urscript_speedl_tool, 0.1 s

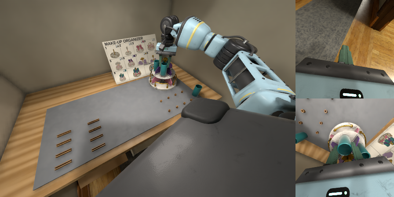R 106 318 584, 0 100 0, -97 0 22, 40. L -19 911 -465, 54 57 -62, -76 0 -65, 0. Base. Head -41 47. Camera 1299, 0 74 68, 100 0 0

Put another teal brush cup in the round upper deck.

speedl(in_tool([-0.005, 0.001, 0.026, 0.00, 0.00, 0.00]), a=5) # right
rq_move(186) # right
speedl(in_tool([0.000, 0.000, 0.000, 0.00, 0.00, 0.00]), a=5) # left
rq_move(254) # left
set_base([0.000, 0.000, 0.00])
set_head([0.00, 0.00])
